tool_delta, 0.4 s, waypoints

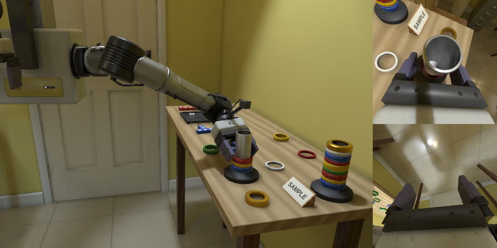R -467 120 690, 0 100 0, -100 0 -3, 94. L 159 324 746, 37 57 -73, -89 0 -45, 72. Base. Camera 394, 0 31 95, 100 -1 0

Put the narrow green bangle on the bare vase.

R500500500 L422445388520500485500 B500500500
